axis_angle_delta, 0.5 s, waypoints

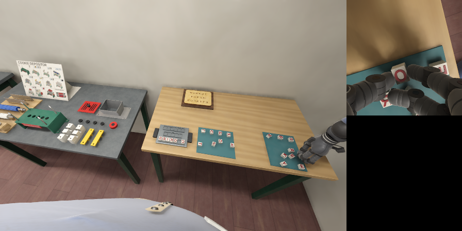R 690 -547 38, -1 1 -100, -98 22 1, 2, tips 0 -24 177, 15 12 177, -15 -11 160. Base. Camera 129 17 798, 60 22 -77, 34 -94 -1

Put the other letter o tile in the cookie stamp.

position: 0.4 0.1 1.4; rotation: -0.01 -0.09 -1.00 23.4; gripper: 0.0; thumb: 0.0 0.2 0.0; index: 0.0 -0.4 -0.1; middle: 0.0 0.0 0.0
base: 0.0 0.0 0.0
